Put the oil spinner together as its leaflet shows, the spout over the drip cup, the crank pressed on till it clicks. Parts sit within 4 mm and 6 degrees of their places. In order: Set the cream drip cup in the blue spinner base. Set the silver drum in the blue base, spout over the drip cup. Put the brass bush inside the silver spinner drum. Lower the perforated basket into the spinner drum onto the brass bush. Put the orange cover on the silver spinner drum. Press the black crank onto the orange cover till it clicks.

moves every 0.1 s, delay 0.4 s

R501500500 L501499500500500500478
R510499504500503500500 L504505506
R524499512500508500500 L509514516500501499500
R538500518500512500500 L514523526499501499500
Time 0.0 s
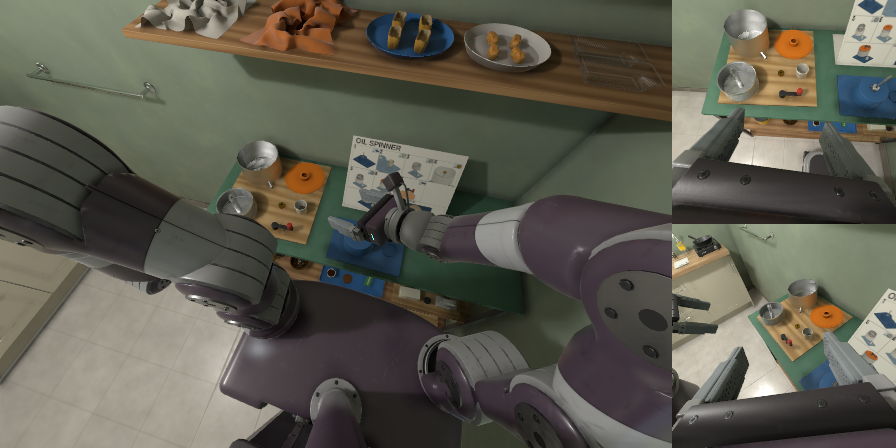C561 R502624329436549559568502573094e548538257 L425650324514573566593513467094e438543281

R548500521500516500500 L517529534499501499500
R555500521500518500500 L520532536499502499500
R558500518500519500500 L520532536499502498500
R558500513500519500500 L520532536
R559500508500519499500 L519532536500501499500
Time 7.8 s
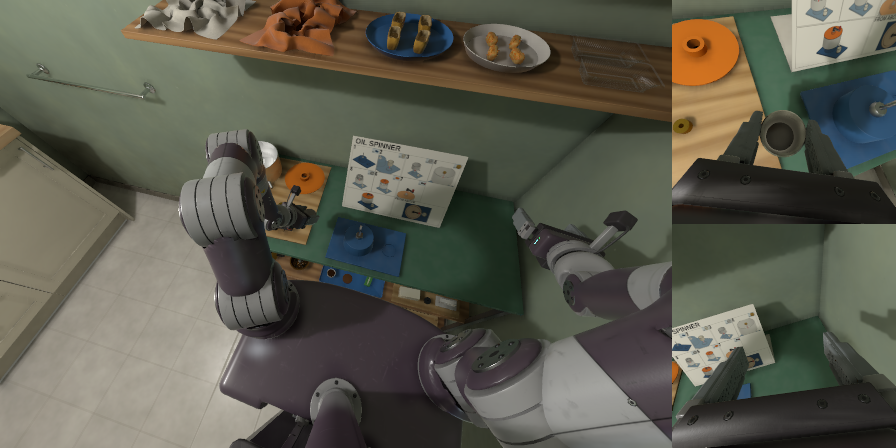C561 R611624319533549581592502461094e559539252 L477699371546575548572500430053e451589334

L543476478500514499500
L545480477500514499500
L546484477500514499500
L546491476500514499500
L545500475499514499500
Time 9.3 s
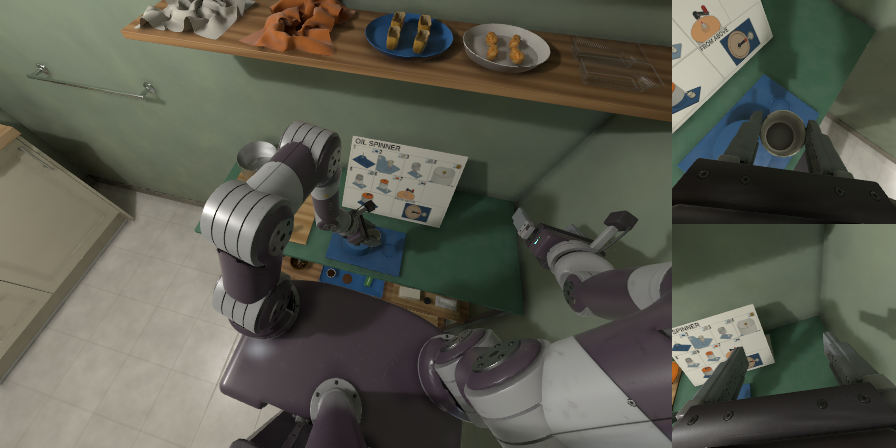C561 R611624319533549581592502461094e559539252 L529692344566574512520499402053e485582327

L528525505501500501500
L533530506
L533534505
L528536504
R499499499 L519534503
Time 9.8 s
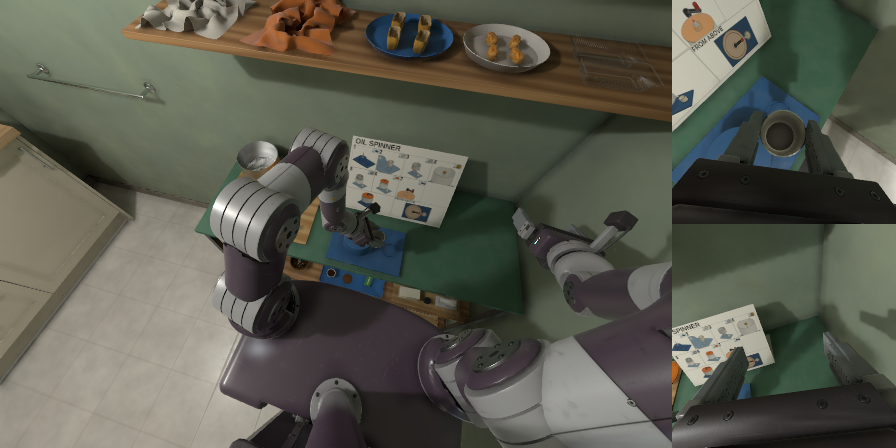C561 R611624319533549581592502461094e559539252 L537699346566574512519499402053e491589328

L510528501
L503520500
L500514499
L499509499
L499506499
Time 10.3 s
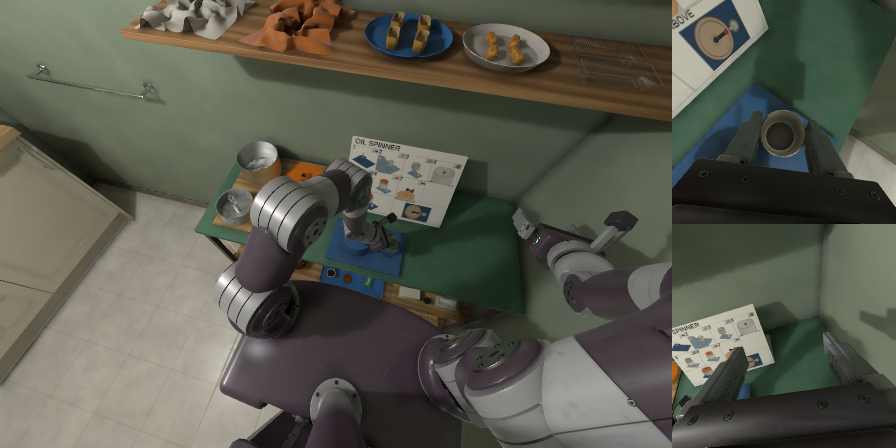C561 R611624319533549581592502461094e558539252 L550717348566574512519499402053e501608328

hold
hold
hold
L499500499500500500519
hold
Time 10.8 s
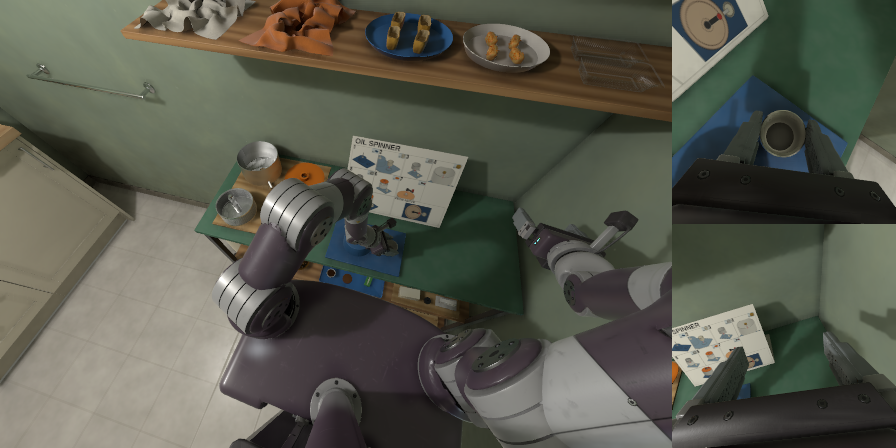C561 R611624319533549581592502461094e559539252 L551722348566574513520499402053e502613328

hold
hold
hold
hold
L499484500
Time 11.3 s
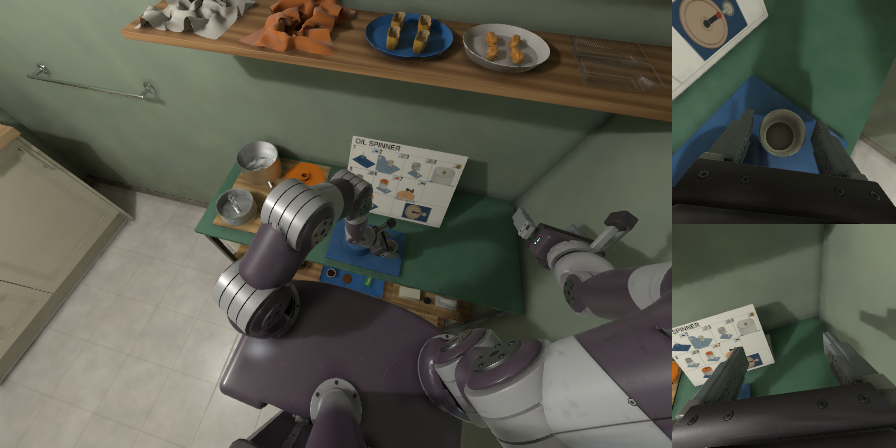C561 R611624319533549581592502461094e559539252 L551722348566574513520499402072e502613328

L498469501501501500464
L495460504501506503500
L491457508501512506500
L485461516500516507500
L478467525500517508500
L472477532501518508500
L468486535501518509500
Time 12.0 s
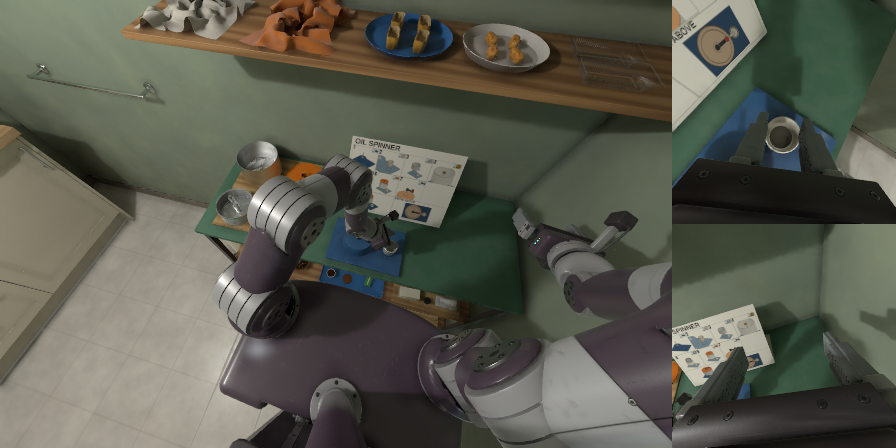C561 R611624319533549581592502461094e559539252 L549707350563577509511502401036e499597329

L466494536501517509500
L465499537501517509500
L465504537501518509500
L467507535502517509500
L473508528502513507500
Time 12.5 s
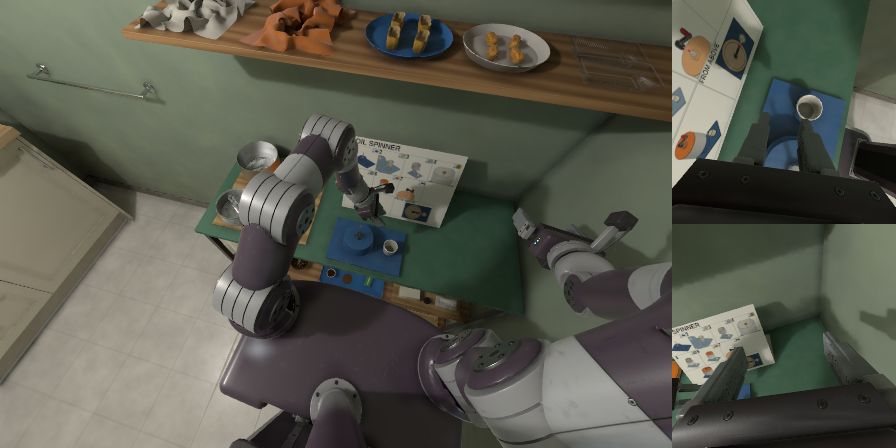C561 R611624319533549581592502461094e559539252 L534696367551586492479503402036e490587341

L481507519501509505500
L490504509501504503500
L496501502
hold
hold
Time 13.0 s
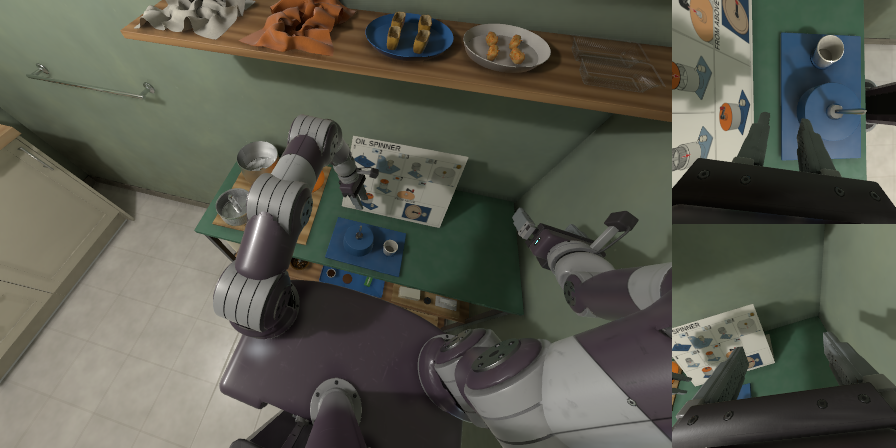C561 R611624319533549581592502461094e559539251 L520699383536592482454500411036e484597349

hold
B500504500
B500511499
B501519498
B501527498
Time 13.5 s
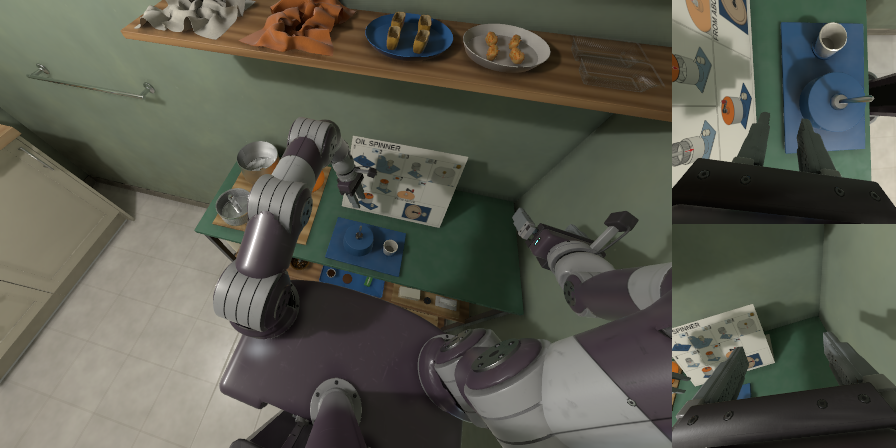C561 R611624319533549581592502461094e559539251 L519700384534592482453500411036e484597350

B501534498
B501540497
B501547496
B501553496
B502558495
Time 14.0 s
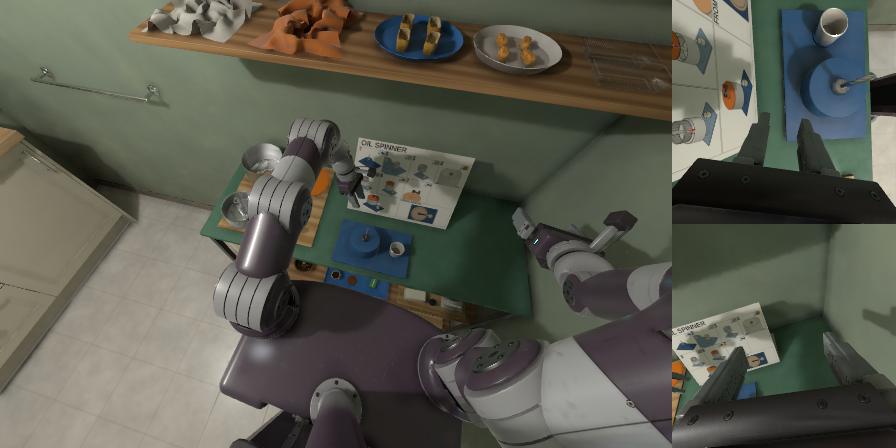C561 R610624319533549581592502461094e558539252 L518700384534592482453500411036e483597350

B502561495
B502566495
B502569495
B502570494
B502571494
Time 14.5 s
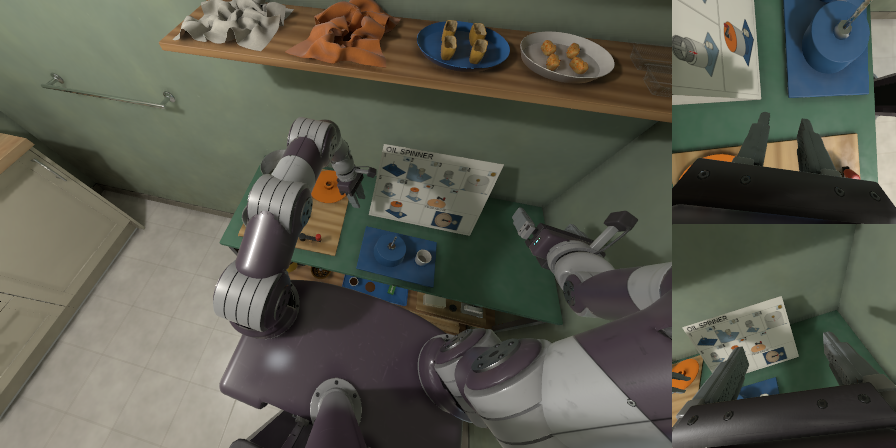C561 R611624319533549581592502461094e558539252 L518700384534592482453500411036e483597350

B502571494
B502571494
B502569495
B502566495
B502563495
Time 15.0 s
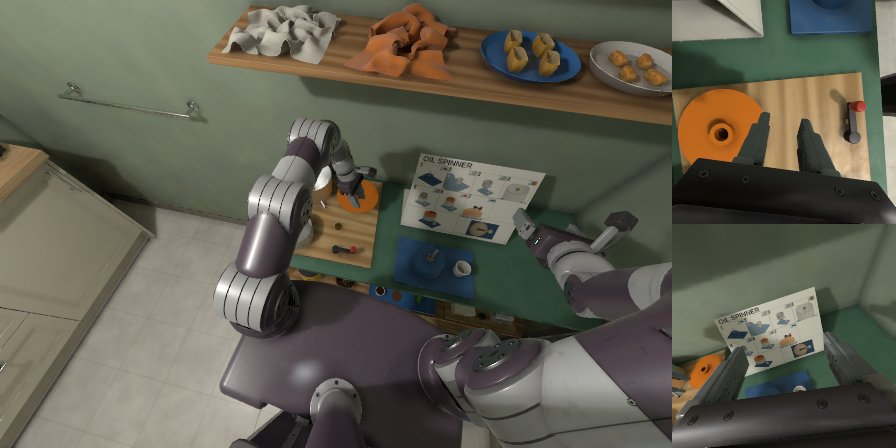C561 R611624319533549581592502461094e559539252 L519700384534592482453500411036e483597350

B502559495
B502553496
B502548497
B501542497
B501536497
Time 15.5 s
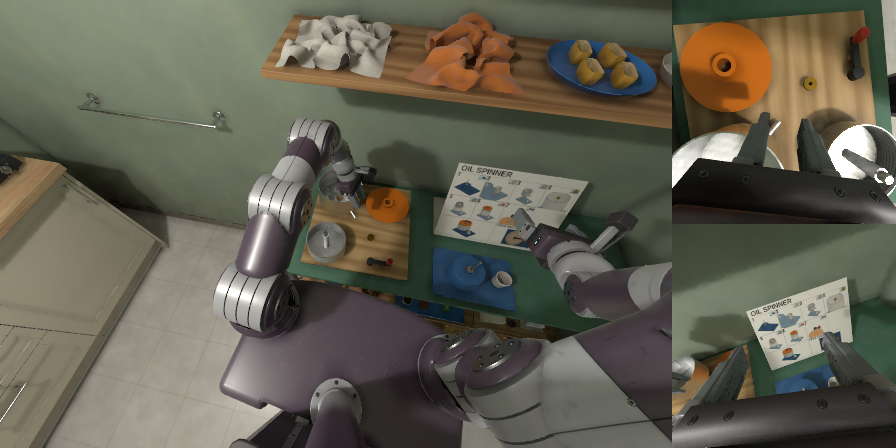C561 R611624319533549581592502461094e560539251 L519700384535592482453500411036e484597349

B501528497
B500521498
B500513499
hold
hold
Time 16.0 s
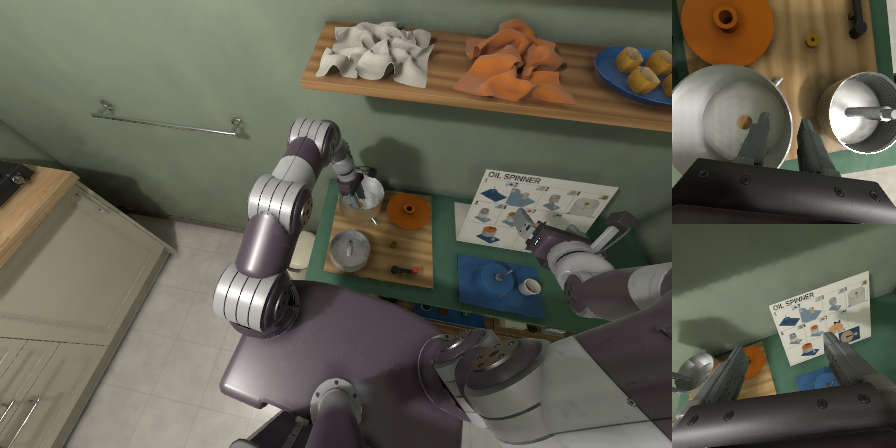C561 R611624319533549581592502461094e560539251 L519700384535592482453500411036e485597349

hold
hold
hold
hold
L501509493
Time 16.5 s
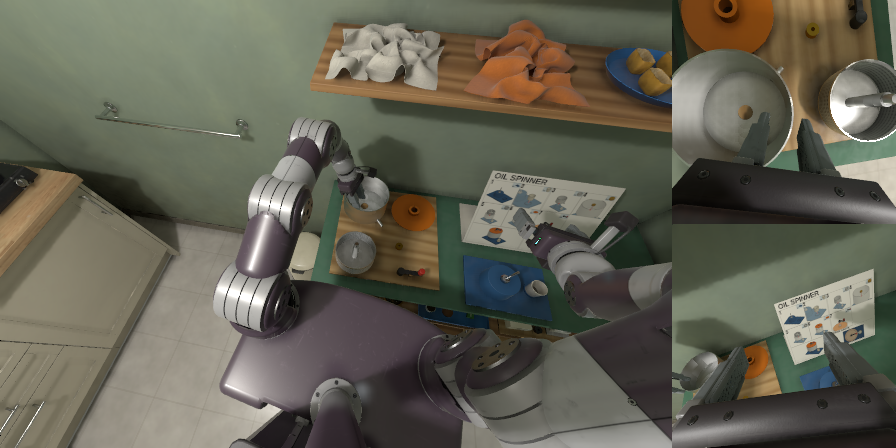C561 R611624319533549581592502461094e558539251 L519700384534592482453500412036e483597350

L503520487
L503524489
L502524493500501499500
L500525496
L499524498500500500500
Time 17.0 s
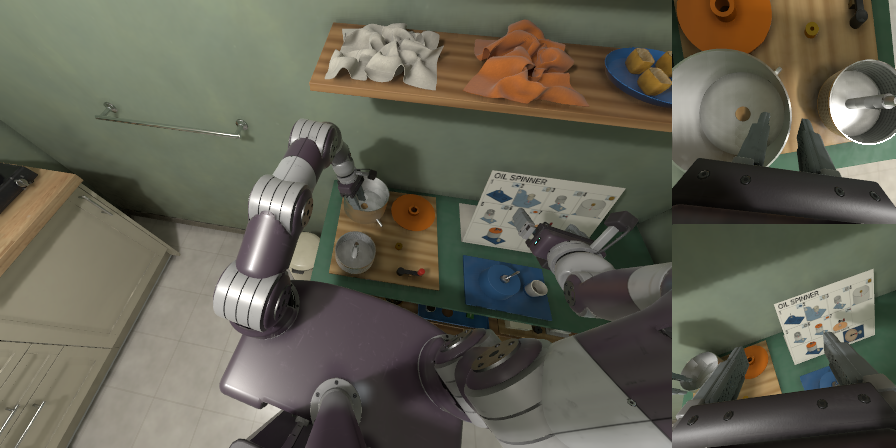C561 R611624319533549581592502461094e559539251 L520704381534592482453500412036e485600349

L499521499
L499516499
L500509499
hold
hold
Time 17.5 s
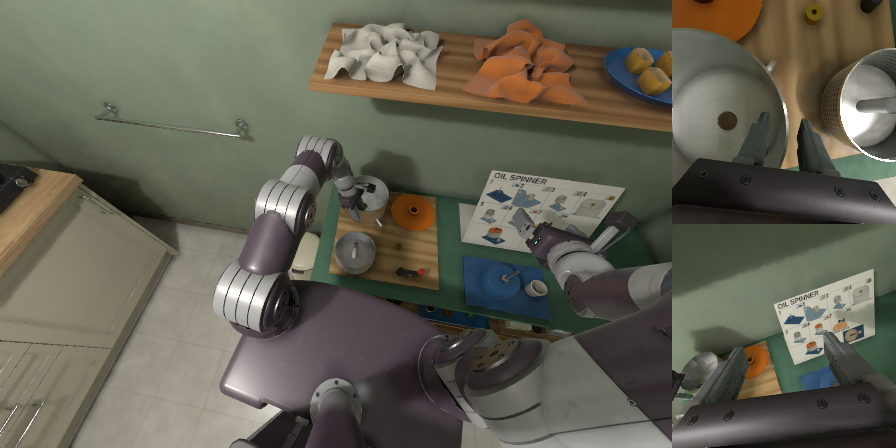C561 R611624319533549581592502461094e559539251 L520718380534592481453500412036e486611350

L499499499
hold
hold
L499499500
hold
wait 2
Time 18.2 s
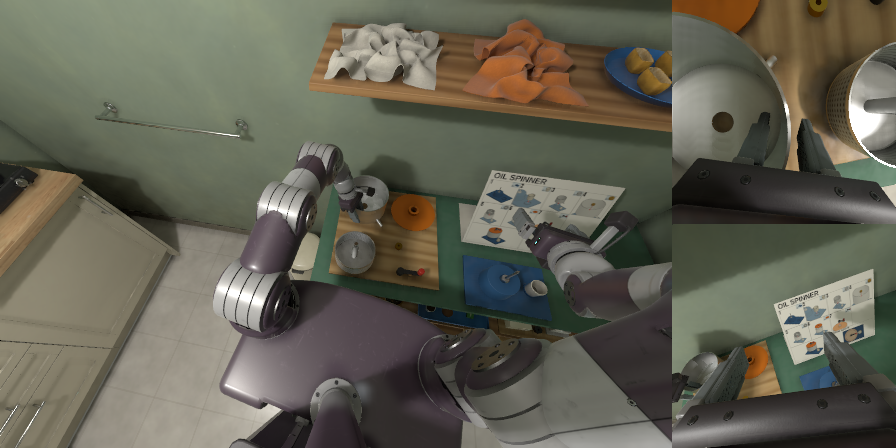C561 R611624319533549581592502461094e559539251 L520720380535592482453500412036e485614350

L499499499500500500464
hold
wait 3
L499499499499499500500
hold
hold
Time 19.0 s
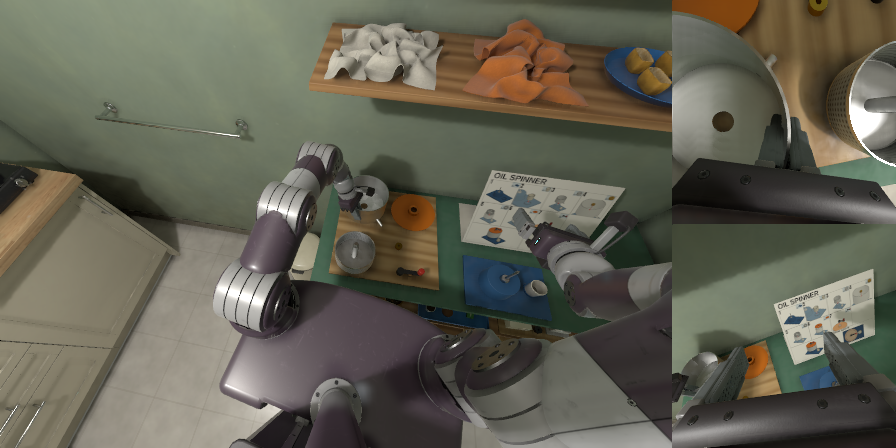C561 R611624319533549581592502461094e559539252 L520720380535592482452501412009e485614351

L500488498
L503477495499498500500
L513469488500495500500
L523465480501491500500
L530465474501488500500
L533468471501487499500
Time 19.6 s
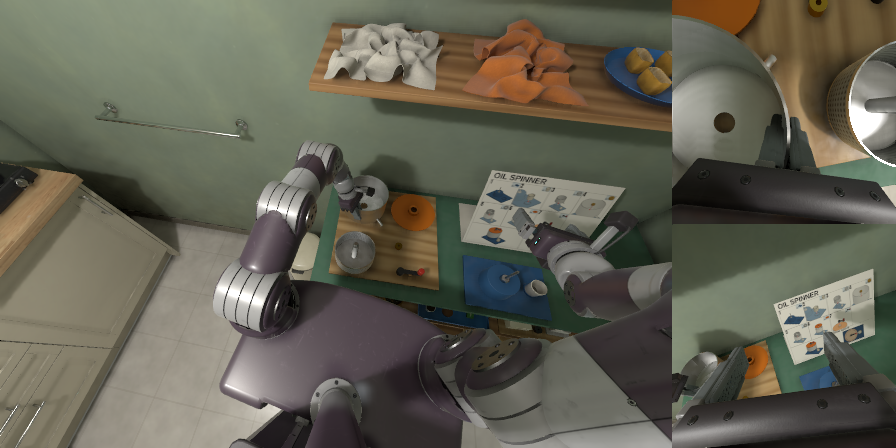C561 R611624319533549581592502461094e559539251 L520717379534592481453499412009e486609350

L534472470501487499500
L534474470500487499500
L534475469500487499500
L534475469501487499500
L534475469501488499500
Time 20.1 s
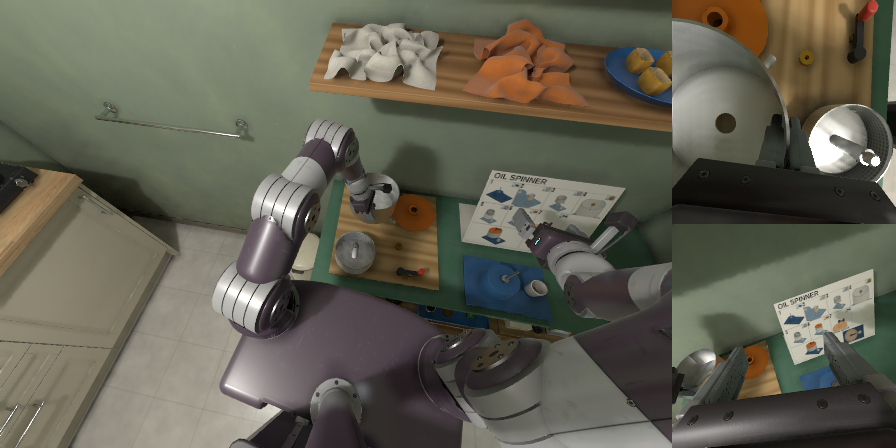C561 R611624319533549581592502461094e558539251 L534702367537592490474500404009e496589340

L534476468501488500500
L534477469501487500500
L535477469501487499500
L534477469501488499500
L532478471501489500500
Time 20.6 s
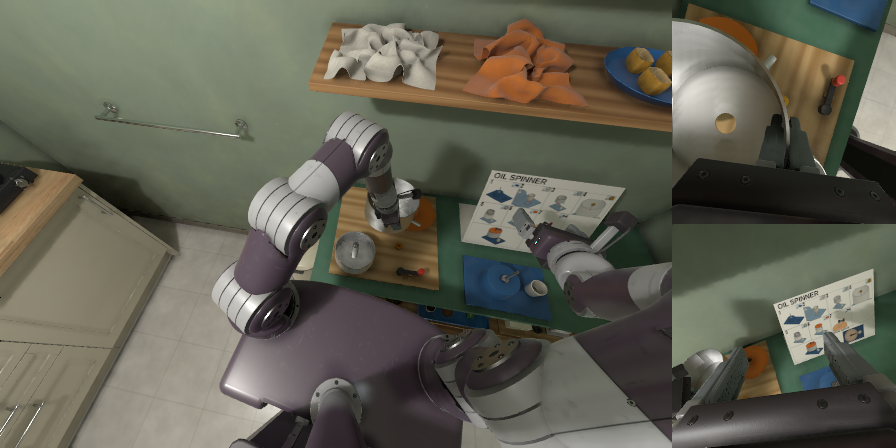C561 R611624319533549581592502461094e558539251 L553689350539592499500499400009e507576324

L525481477501491500500
L518486484501494499500
L509491492501497499500
L501496498
hold
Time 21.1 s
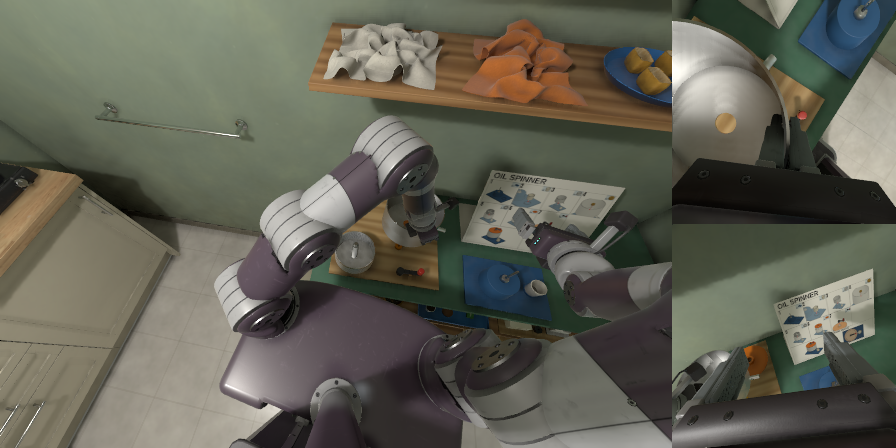C561 R611624319533549581592502461094e558539252 L570679333537592509525500403009e517567309

hold
L496499499503500501500
hold
B500498500
B499491500
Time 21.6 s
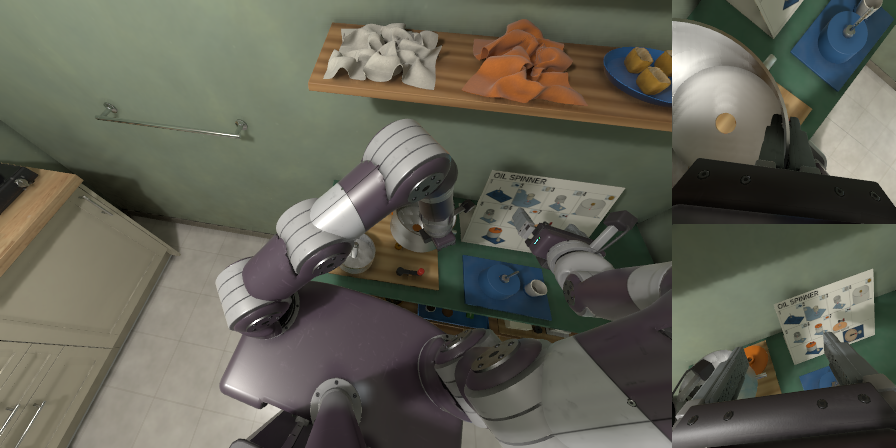C561 R611624319533549581592502461094e558539252 L575676330538592510529499404009e518566307

B498482500
B497472500
B496464500
B495456500
B495449500
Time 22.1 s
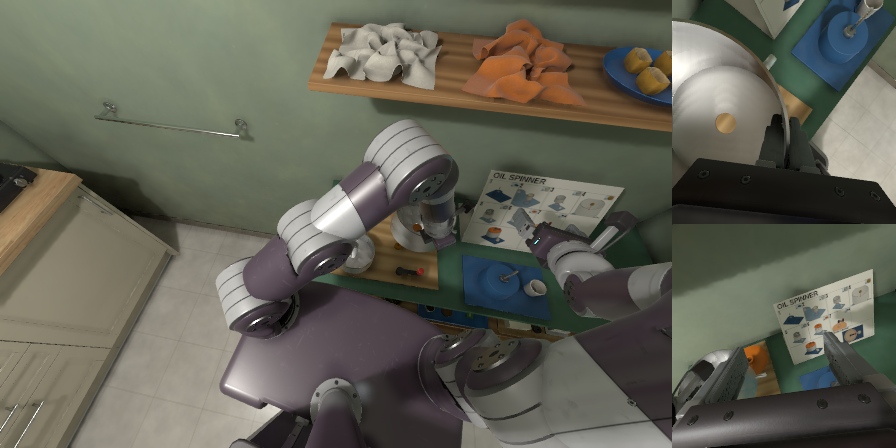C561 R611624319533549581592502461094e561539250 L575676330538592511529500404009e521566305

B494444500
B494440500
B494438501
B493436501
B493438500
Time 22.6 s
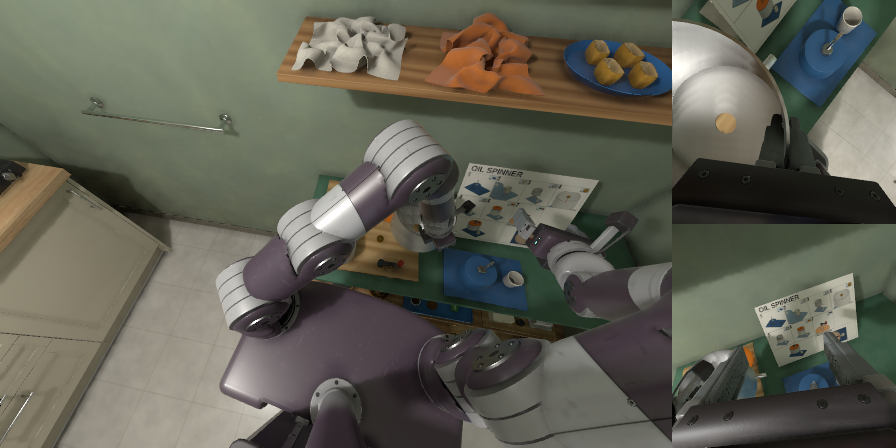C561 R611624319533549581592502461094e562539250 L575676330538592511529500404009e522566305

B494439500
B494443500
B494449500
B495455500
B496462500
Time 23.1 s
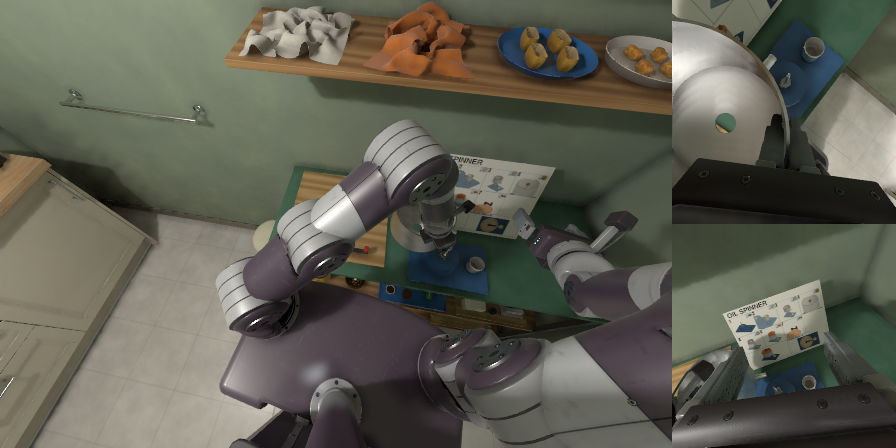C561 R611624319533549581592502461094e561539251 L574676330537592512529500404009e521566305

B497471500
B498480500
B499490500
hold
hold
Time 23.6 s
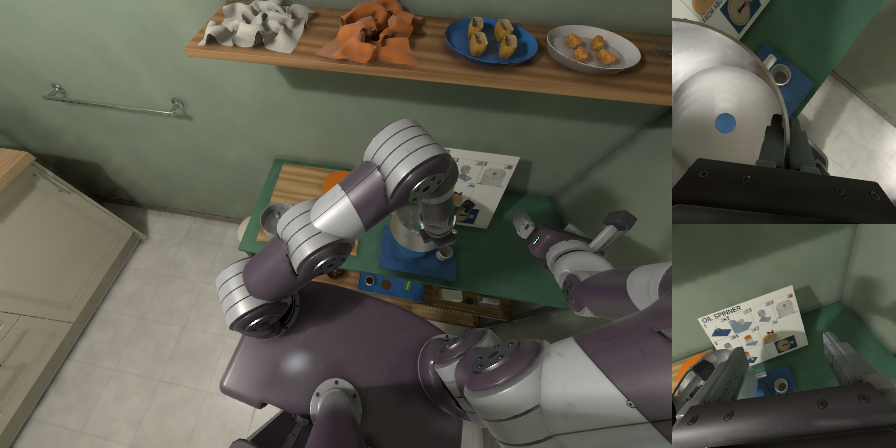C561 R610624320533549581592502461094e558539252 L574676331537592512529500404009e518566307

hold
hold
hold
hold
hold
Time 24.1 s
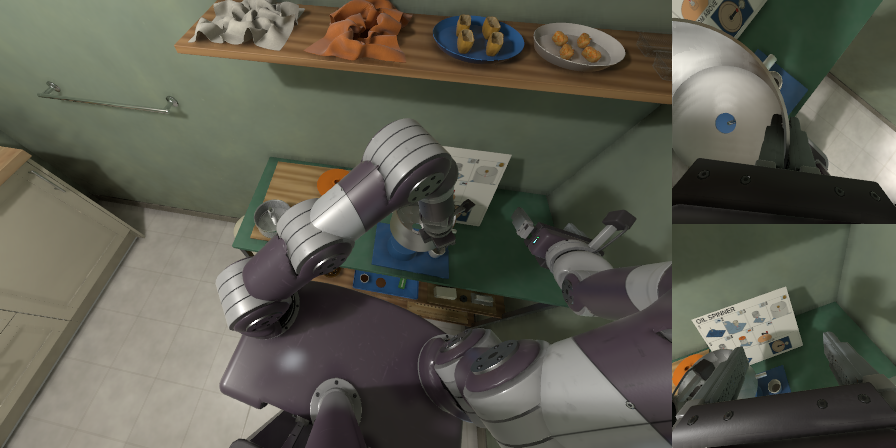C561 R610624319533549581592502461094e558539251 L575676331538592511529500404009e518566306

hold
hold
L498498499
L498503499
L496508499
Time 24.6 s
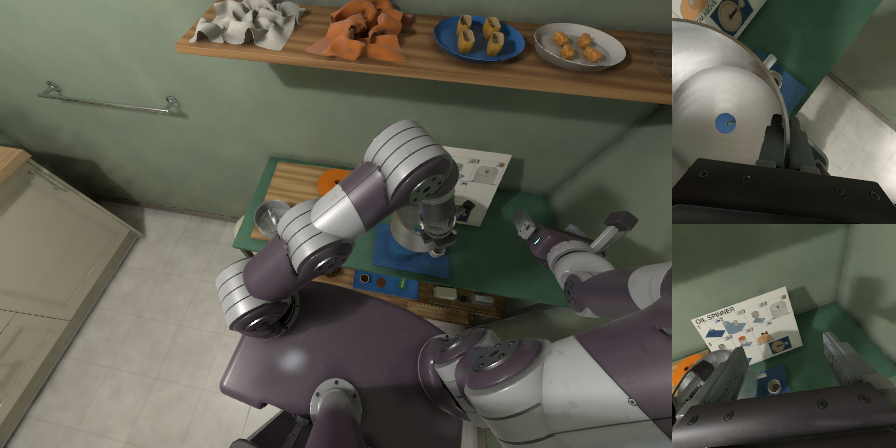C561 R611624319533549581592502461094e558539252 L574676330537592512529500404009e518566307

L494509499
L493506499
L493503498502500500500
hold
L496499499
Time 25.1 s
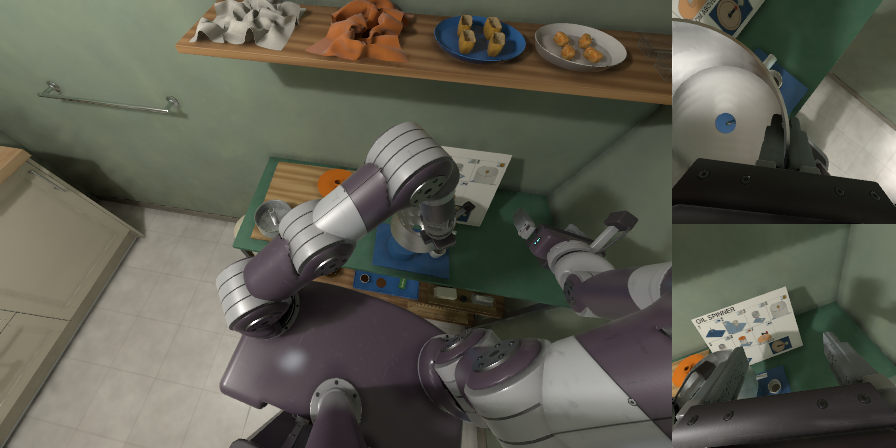C561 R611624319533549581592502461094e558539252 L575678330537592511529500404009e519568307

hold
hold
hold
hold
L494510501503502500500
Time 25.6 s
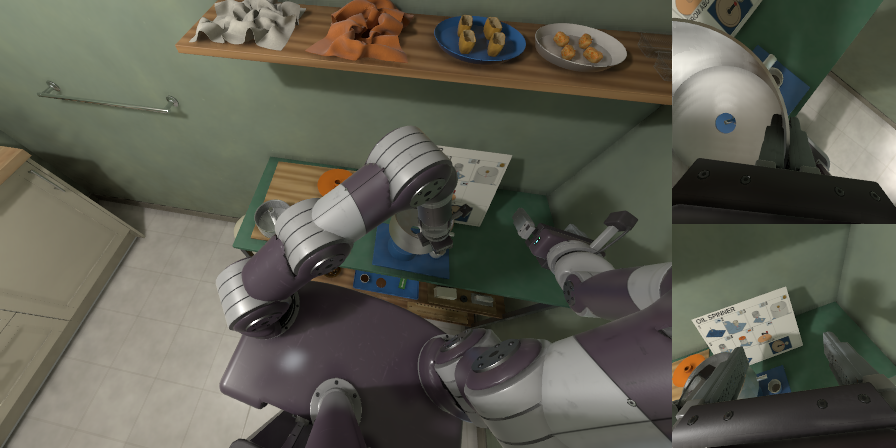C561 R611624319533549581592502461094e558539252 L574680330537592512529501404009e519569307

L491523502504503500500
Re500499500 L490532501503502500500e496532502
L492535500
L495532499
L497523499
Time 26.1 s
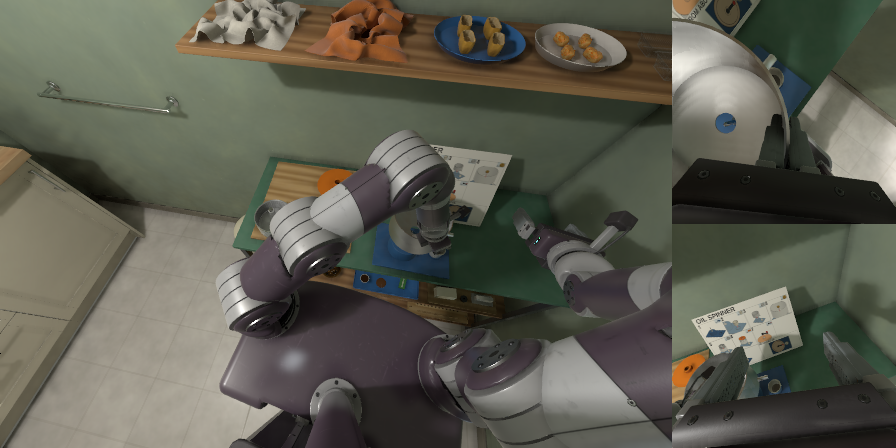C561 R611624319533549581592502461094e558539252 L573685331538592512526502403009e518574307

L497512499
hold
hold
L498498499
hold
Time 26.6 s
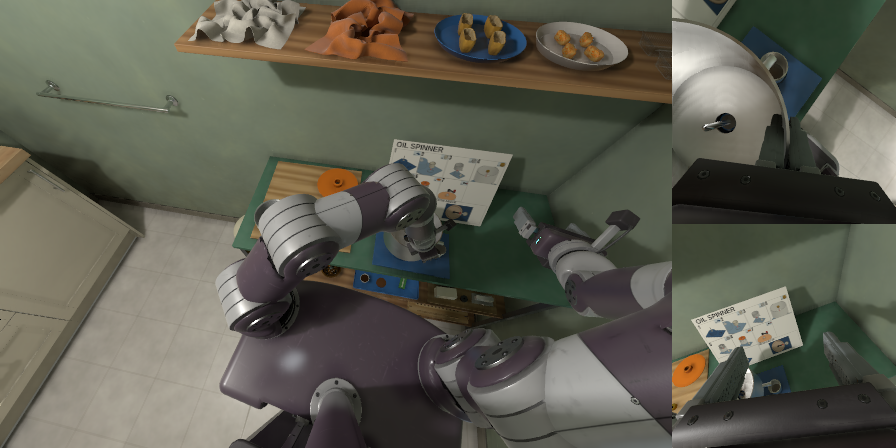C561 R611624319533549581592502461094e558538252 L572700331538592512526502403009e518588308

L499503500
L499508500502501501500
L498508500
L499505500
L498504499
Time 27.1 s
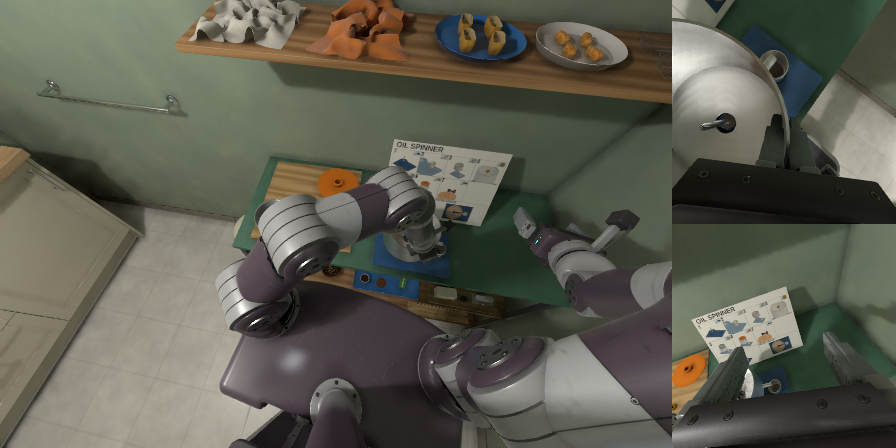C561 R611624319533549581592502461094e559538252 L572701331538592512525503403009e519589308

L498502500
L498500500
hold
hold
L499498500
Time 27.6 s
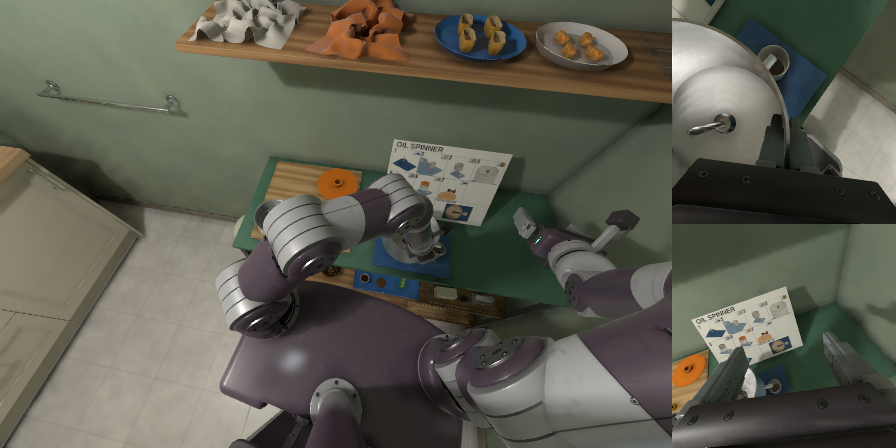C561 R611624319533549581592502461094e558538252 L572705331537592513525503403009e519593308

hold
hold
hold
L499499500500500500527
hold
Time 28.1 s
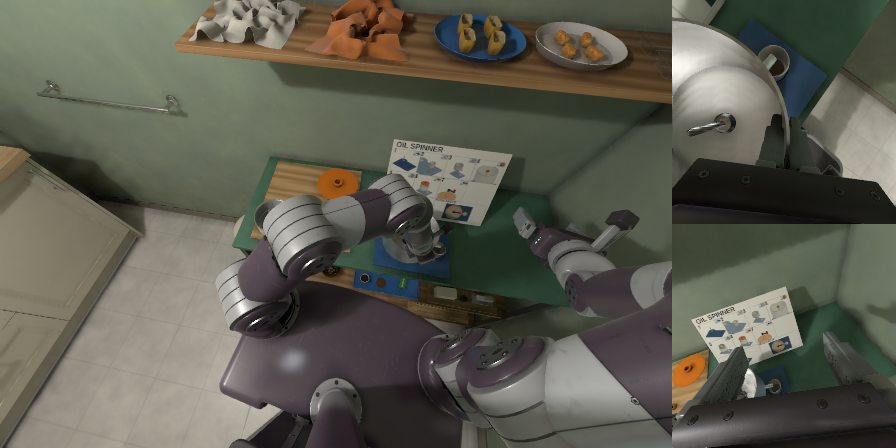C561 R611624319533549581592502461094e558538252 L572705331537592513525503403009e519593308

hold
hold
hold
hold
L499486499
L499472499
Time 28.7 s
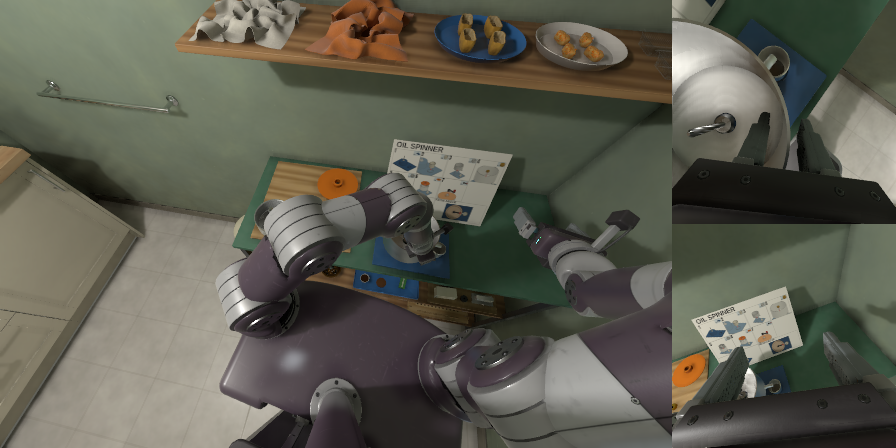C561 R611624319533549581592502461094e559538252 L573705332537592513525503403036e519593308

L498464499
L496463501
L486471507499499500500
L475480514499497500500
L464488521499495501500
L456494526499493501507
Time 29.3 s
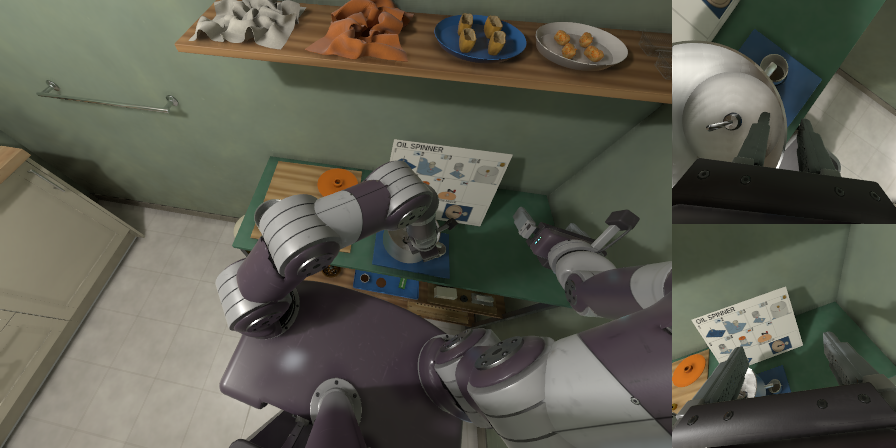C561 R611624319533549581592502461094e559538252 L572693332538592513525503403036e518580308

L453499528499492501500
L452502528499492501500
L452504527499493502500
L452506527499493502500
L453508528499492501500
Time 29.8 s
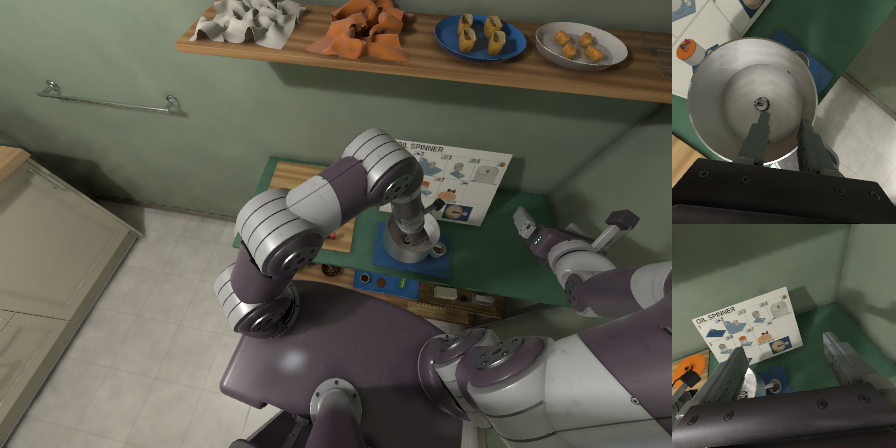C561 R611624319533549581592502461094e559538252 L556685342536592514533502406043e505573313

L453510528499492501500
L453511527499492502500
L454513527499492502500
L454515527500492501500
L455516526500492501500
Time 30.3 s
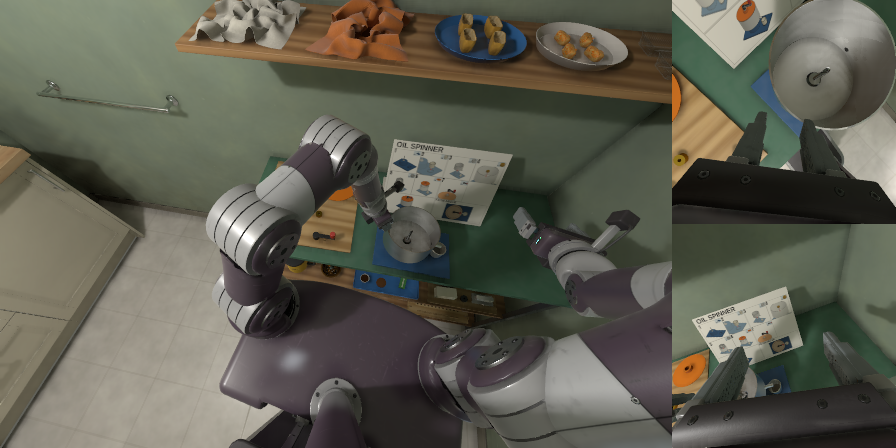C561 R611624319533549581592502461094e559538252 L532688358533593517545500411043e491575322

L455517526499492501500
L457519526499493501500
L457522525500492502500
L458524525500492502500
L460525524500493501500
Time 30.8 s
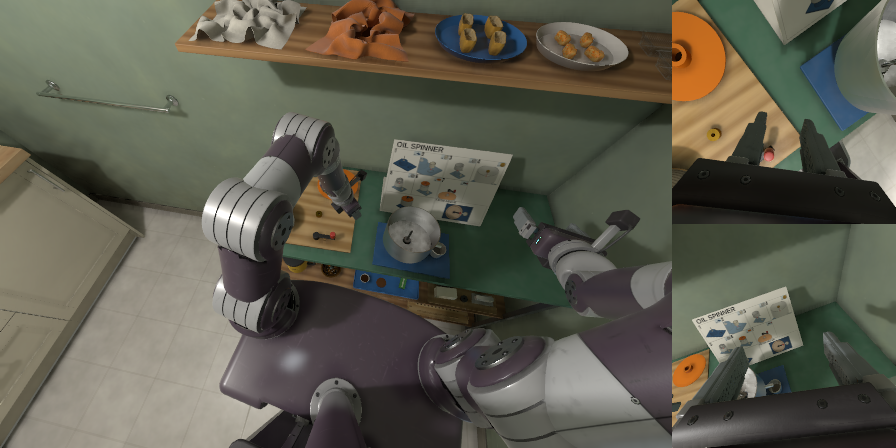C561 R611624319533549581592502461094e559538252 L508696373528594520557500418043e479582333

L463526522500493501500
L471523516500494501500
L481516510500495501500
L490508505
hold
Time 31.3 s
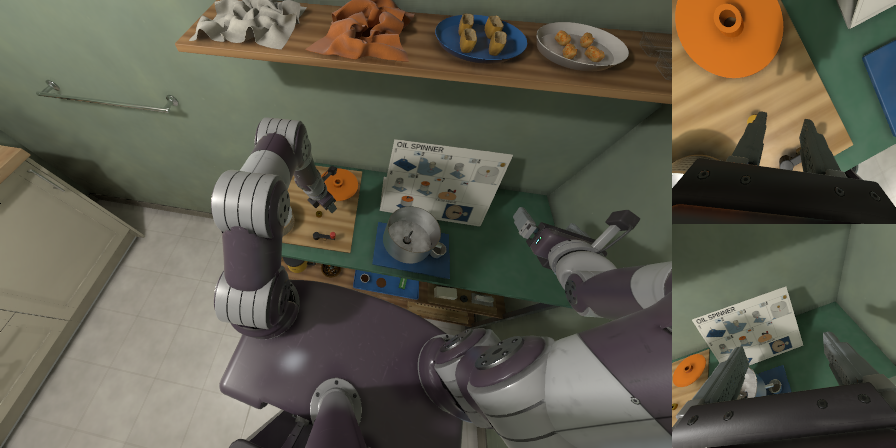C561 R611624319533549581592502461094e559538252 L486709387524595521567499426043e467595344

L499499500
hold
hold
L500510498
L501520497
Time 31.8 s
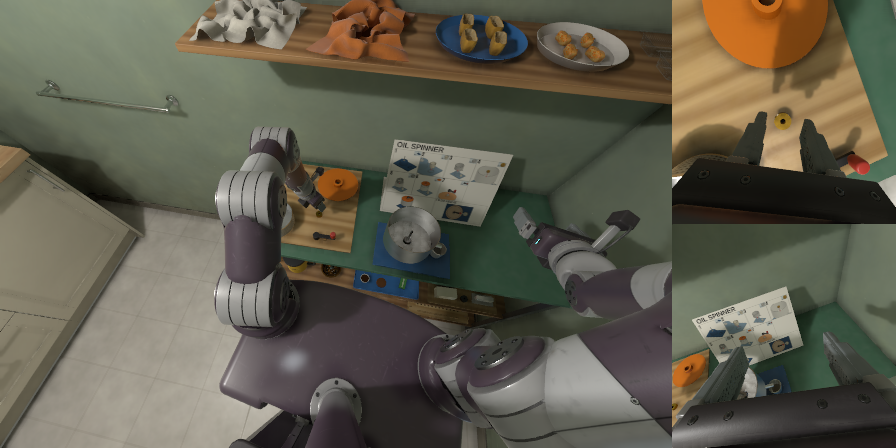C561 R611623319533549581592502461094e559538251 L479715391522595522572499430043e464599347

L501526497500500501500
L501526498
L501523498
L500516499
L500508499
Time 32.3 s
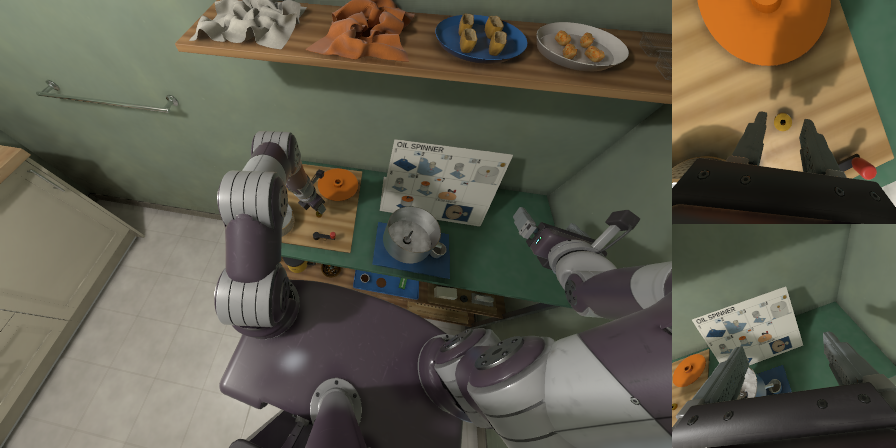C561 R611623319533549581592502461094e559538252 L479721391522595522572500430043e464606347

hold
hold
hold
hold
hold
